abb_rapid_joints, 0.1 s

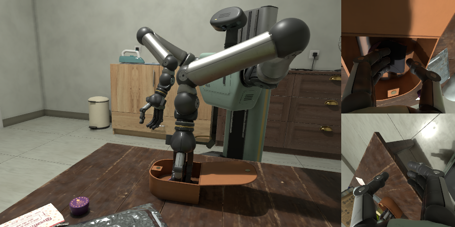R joints 124 25 -121 139 -62 -21 9, 462 -95 96, 50 9 -86, -85 -14 -51, 42, tips 0 -31 145, 23 29 147, 0 29 147, -23 29 147. L joints 117 43 -130 109 -69 -4 19, 546 321 36, 19 20 -96, 65 71 27, 36, tips 0 28 145, 23 -26 146, 0 -26 147, -23 -26 147. Torso joints 283. Camera 885 809 379, -51 -83 -23, -86 52 3
T_ROB_R: MoveAbsJ [124.2,24.7,-120.9,138.9,-61.9,-20.9,9.2], vmax, fine, tool0;
T_ROB_R: g_MoveTo 41.9;
T_ROB_R: Set_thumb [0.0,-30.6,144.9];
T_ROB_R: Set_index [23.0,29.1,146.8];
T_ROB_R: Set_middle [0.0,29.0,146.6];
T_ROB_R: Set_ring [-23.0,29.1,146.6];
T_ROB_L: MoveAbsJ [116.7,43.5,-129.9,108.9,-69.0,-3.9,18.6], vmax, fine, tool0;
T_ROB_L: g_MoveTo 35.9;
T_ROB_L: Set_thumb [0.0,27.8,144.9];
T_ROB_L: Set_index [23.0,-25.9,146.5];
T_ROB_L: Set_middle [0.0,-25.8,146.7];
T_ROB_L: Set_ring [-23.0,-25.6,146.7];
Set_torso [283.3];

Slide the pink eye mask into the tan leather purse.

T_ROB_R: MoveAbsJ [124.1,23.5,-120.2,139.0,-61.9,-21.2,9.8], vmax, fine, tool0;
T_ROB_R: g_MoveTo 43.4;
T_ROB_R: Set_thumb [0.0,-30.7,144.8];
T_ROB_R: Set_index [23.0,29.2,146.7];
T_ROB_R: Set_middle [0.0,30.0,146.6];
T_ROB_R: Set_ring [-23.0,29.2,146.5];
T_ROB_L: MoveAbsJ [117.8,43.8,-129.4,109.5,-70.0,-3.1,18.8], vmax, fine, tool0;
T_ROB_L: g_MoveTo 36.3;
T_ROB_L: Set_thumb [0.0,28.0,144.8];
T_ROB_L: Set_index [23.0,-26.2,146.4];
T_ROB_L: Set_middle [0.0,-26.1,146.7];
T_ROB_L: Set_ring [-23.0,-25.9,146.6];
